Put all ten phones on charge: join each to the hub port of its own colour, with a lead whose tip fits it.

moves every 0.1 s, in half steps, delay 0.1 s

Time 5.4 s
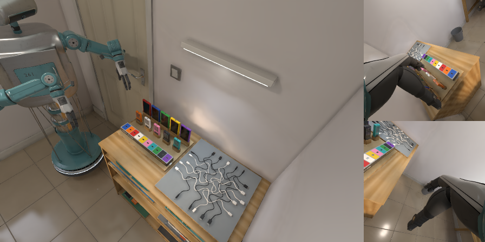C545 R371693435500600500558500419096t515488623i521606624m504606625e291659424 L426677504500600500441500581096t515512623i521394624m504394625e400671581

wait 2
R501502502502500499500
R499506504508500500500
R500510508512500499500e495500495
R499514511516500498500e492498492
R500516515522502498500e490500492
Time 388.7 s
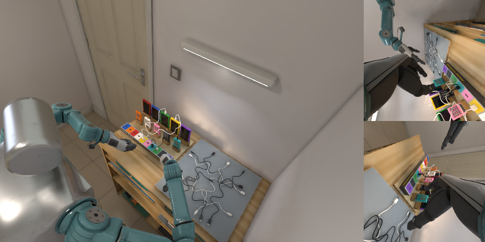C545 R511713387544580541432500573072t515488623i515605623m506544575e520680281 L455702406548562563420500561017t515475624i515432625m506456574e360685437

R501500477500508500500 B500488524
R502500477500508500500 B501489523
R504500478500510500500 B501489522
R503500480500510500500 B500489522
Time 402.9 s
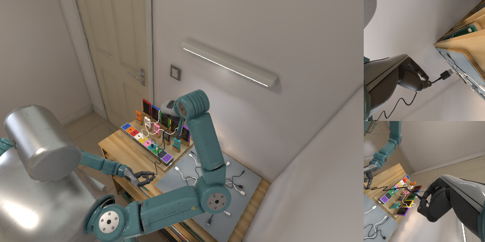C545 R508626379525591532422499563000t518537606i519554608m507545563e539637315 L485725374593503537463500593000t515462624i516444625m506456574e363714396

R500500500499500499500
hold
hold
hold
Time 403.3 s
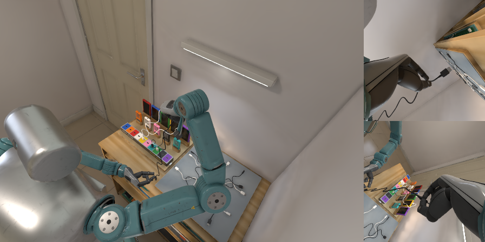C545 R508626379526591532422500563000t518537606i519554608m507545563e539637315 L485725374593503537463500593000t515462624i516444625m506456574e363714396

hold
hold
hold
hold
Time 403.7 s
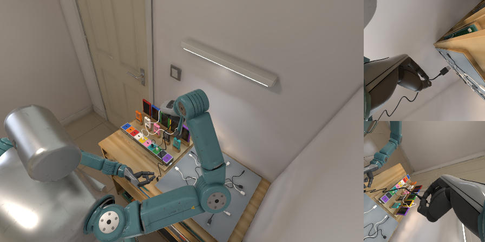C545 R508626379526591532422500563000t518537606i519554608m507545563e539637315 L485725374593503537463500593000t515462624i516444625m506456574e363714396

hold
hold
hold
hold
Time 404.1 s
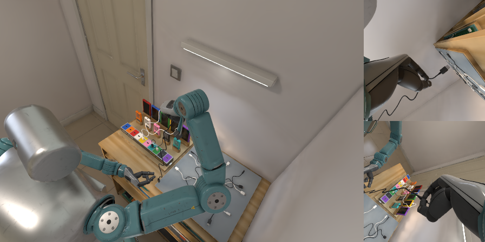C545 R508626379526591532422500563000t518537606i519554608m507545563e539637315 L485725374593503537463500593000t515462624i516444625m506456574e363714396

hold
hold
hold
hold
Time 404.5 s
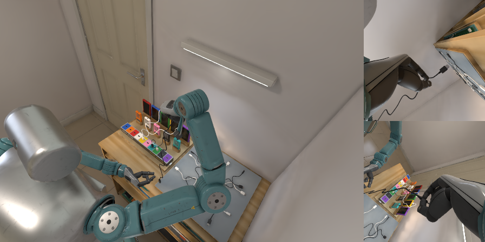C545 R508626379526591532422500563000t518537606i519554608m507545563e539637315 L485725374593503537463500593000t515462624i516444625m506456574e363714396

hold
hold
hold
hold
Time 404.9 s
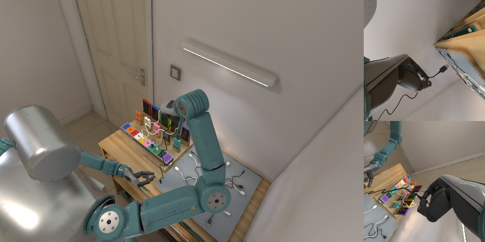C545 R508626379526591532422500563000t518537606i519554608m507545563e539637315 L485725374593503537463500593000t515462624i516444625m506456574e363714396

hold
hold
hold
hold
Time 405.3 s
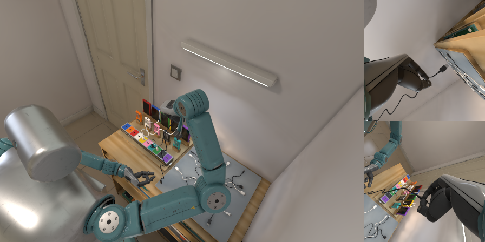C545 R508626379526591532422500563000t518537606i519554608m507545563e539637315 L485725374593503537463500593000t515462624i516444625m506456574e363714396

hold
hold
hold
hold
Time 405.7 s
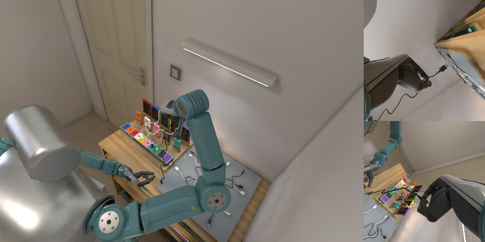C545 R508626379526591532422500563000t518537606i519554608m507545563e539637315 L485725374593503537463500593000t515462624i516444625m506456574e363714396

hold
hold
hold
hold
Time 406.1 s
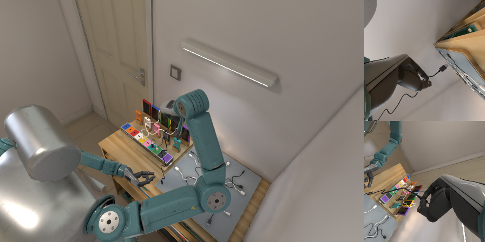C545 R508626379526591532422500563000t518537606i519554608m507545563e539637315 L485725374593503537463500593000t515462624i516444625m506456574e363714396

hold
hold
hold
hold
R501504501 L501500499500502503500t500506500i499494500
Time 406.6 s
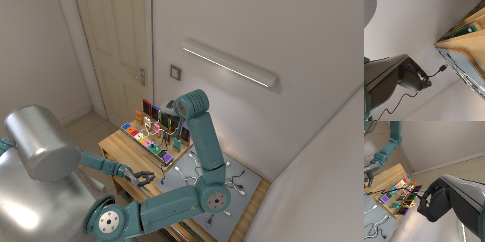C545 R508626379526591532422500563000t518537606i519554608m507545563e539637315 L485725374593503537463500593000t515462624i516444625m506456574e363714396

R506506503 L503502500498502507500t500512500i499488500
R510512504 L506504500496504513500t500516500i499484500
R513518507 L509506497494506520500t500518500i500482500
R514522509 L511506497493506527500t500513500i500487500
